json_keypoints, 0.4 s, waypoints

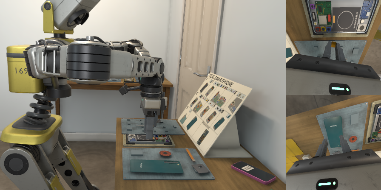R 374 -218 128, 0 0 -100, -6 100 0, 40. L 416 91 51, -1 0 -100, -98 19 1, 15. Base. Camera 308 -992 423, 5 97 -22, 100 -4 5
{"right": {"points": [373.3, -217.9, 247.8, 375.5, -247.9, 127.9, 372.0, -188.2, 127.8]}, "left": {"points": [416.6, 90.4, 171.2, 398.8, 94.1, 51.4, 432.7, 87.6, 51.1]}, "base": [0.0, 0.0, 0.000]}

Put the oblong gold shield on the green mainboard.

{"right": {"points": [373.5, -218.1, 247.6, 375.6, -248.1, 127.6, 372.2, -188.3, 127.5]}, "left": {"points": [449.0, 15.7, 159.5, 432.2, 16.1, 39.6, 464.7, 16.1, 39.4]}}
